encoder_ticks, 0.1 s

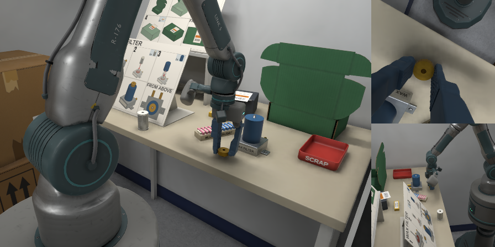R joints 8 20 124 0 37 -18, 456 -57 25, -1 0 -100, -18 98 0, 32. Torso joints 117. Camera -201 -416 432, 74 54 -41, 60 -80 3
2134,2272,3456,2043,2468,1845,32,117

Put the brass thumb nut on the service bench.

2135,2281,3458,2043,2457,1844,47,117
